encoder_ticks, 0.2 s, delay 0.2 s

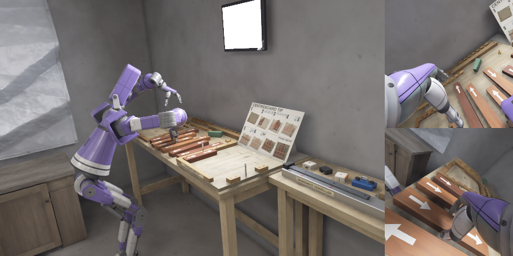R joints 141 58 -116 117 122 -49 -47, 427 -124 27, 0 0 -100, 0 100 0, 25, tips 15 19 124, 15 74 125, 6 44 67, -10 40 59. L joints 148 23 -79 100 81 -98 75, 508 5 266, 0 0 -100, -100 0 0, 96, tips 15 12 123, 21 -106 124, 4 -106 125, -13 -107 122. Torso joints 351. Base. Camera -374 -1965 703, 44 85 -28, 87 -48 -10
3653,2710,731,3376,3432,1492,1513,25,15,19,124,15,74,125,6,44,67,-10,40,59,3734,2311,1148,3182,2975,932,2902,96,15,12,123,21,-106,124,4,-106,125,-13,-107,122,351,0,0,2048

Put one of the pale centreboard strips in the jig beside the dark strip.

3749,2713,788,3360,3512,1385,1548,10,17,45,117,18,48,118,6,45,63,-10,41,57,3733,2311,1148,3183,2974,932,2902,96,15,12,123,21,-106,124,4,-106,125,-13,-107,122,352,0,0,2048
